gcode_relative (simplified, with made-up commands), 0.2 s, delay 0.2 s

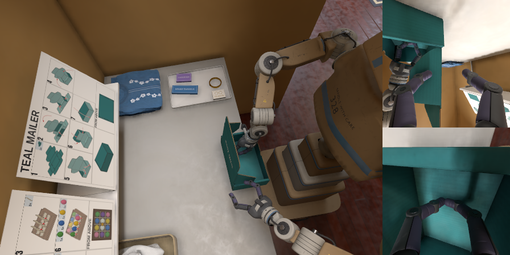R 446 -41 814, 27 9 -96, -96 -2 -27, 0, tips 0 -9 144, 0 3 142. L 507 160 961, 43 -75 -50, 87 49 1, 62, tips 0 41 146, 0 -37 146. Base. Camera 648 360 1942, 1 -46 -89, -99 14 -9

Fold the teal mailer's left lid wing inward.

T2 G91 G1 X17.8 Y-24.5 Z-2.2 A0.0 B0.0 C0.0 S68.7
T2 M100 (index) 0.0 -1.5 -0.3
